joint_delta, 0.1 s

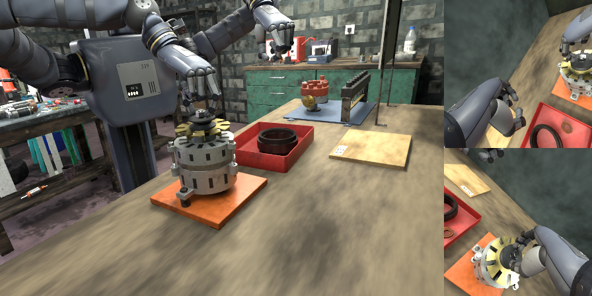R joints 122 31 -106 111 83 -61 61, 515 -35 207, 1 -1 -100, 92 40 0, 27, tips 14 25 124, 24 67 125, 6 68 125, -10 40 66, -22 40 59. L joints 134 52 -110 112 94 -67 46, 513 184 273, 1 0 -100, -97 25 -1, 7, tips 18 -32 107, 18 -63 108, 6 -43 74, -10 -40 66, -21 -39 60. Torso joints 606. Camera 1002 -344 345, -75 55 -37, 62 78 -9

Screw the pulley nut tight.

R446542541460612571179499t500500500i500500500m500501500r500500500l501500499 L500501499501499501500499t500500500i500500500m500500500r500500500l501500499
